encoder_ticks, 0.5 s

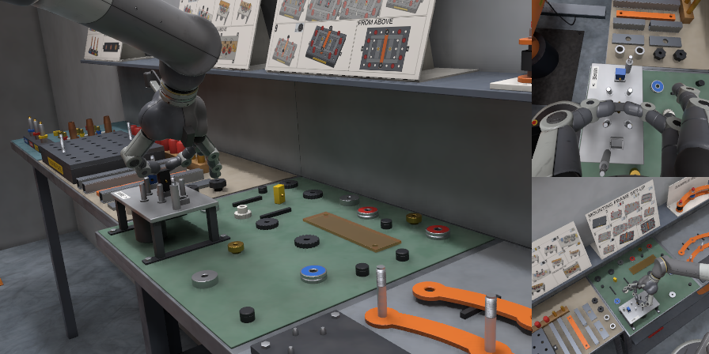R joints 76 21 73 108 0 66 -12, 566 37 129, 20 56 -80, 94 -35 0, 12, tips 0 -20 159, 30 94 176, 0 15 161, -30 94 177. Torso joints 593. Base. Camera -133 -751 388, 76 60 -27, 60 -80 -9
2912,2292,2883,3280,2042,2803,1912,12,0,-20,159,30,94,176,0,15,161,-30,94,177,593,0,0,2048

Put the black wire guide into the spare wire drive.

2903,2300,2874,3293,2045,2782,1913,0,0,-15,156,30,94,176,0,7,157,-30,94,177,593,0,0,2048
